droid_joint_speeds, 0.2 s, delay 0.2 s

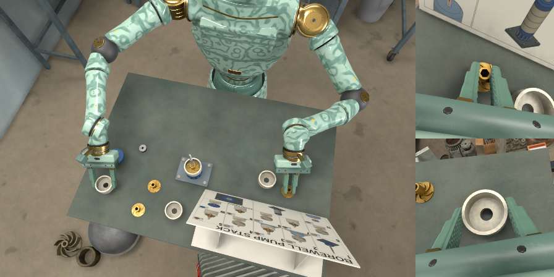R joints 94 45 -84 66 -117 46 2, 775 -341 860, 70 15 -70, 19 -98 -2, 59. L joints 62 46 -50 109 54 -97 -90, 645 286 844, 70 15 -70, 21 -98 0, 16. Torso joints 198. Base. Camera 926 101 1821, -38 -12 -92, -24 97 -3

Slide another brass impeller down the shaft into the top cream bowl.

[0.21, 0.10, -0.01, 0.38, -0.09, 0.27, 0.06, 0.55, 0.00, 0.00, 0.00, 0.00, 0.00, 0.00, 0.00, 0.93, 0.000, 0.000, 0.000, 0.00]
